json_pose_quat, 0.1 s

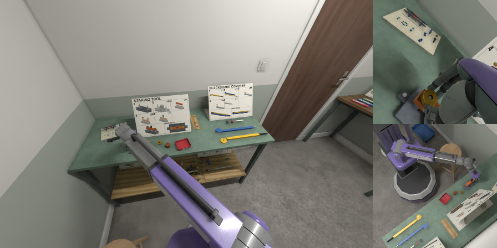R 676 429 873, 0 0 -100, 98 18 0, 19, tips 14 30 122, 24 66 123, 5 61 122, -8 29 64, -17 31 56. Base. Head -10 41. Camera 39 157 1544, 74 -13 -66, -17 -98 0
{"arm": {"position": [0.676, 0.429, 0.873], "rotation": [0.001, 0.640, 0.768, -0.001], "gripper": 0.019, "thumb": [0.014, 0.030, 0.122], "index": [0.024, 0.066, 0.123], "middle": [0.005, 0.061, 0.122], "ring": [-0.008, 0.029, 0.064], "little": [-0.017, 0.031, 0.056]}, "base": [0.000, 0.000, 0.000], "head": [-0.175, 0.715]}

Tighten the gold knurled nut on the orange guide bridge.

{"arm": {"position": [0.676, 0.431, 0.873], "rotation": [0.000, 0.642, 0.767, 0.000], "gripper": 0.007, "thumb": [0.014, 0.029, 0.122], "index": [0.024, 0.067, 0.123], "middle": [0.005, 0.062, 0.122], "ring": [-0.009, 0.029, 0.064], "little": [-0.017, 0.031, 0.055]}, "base": [0.000, 0.000, -0.001]}
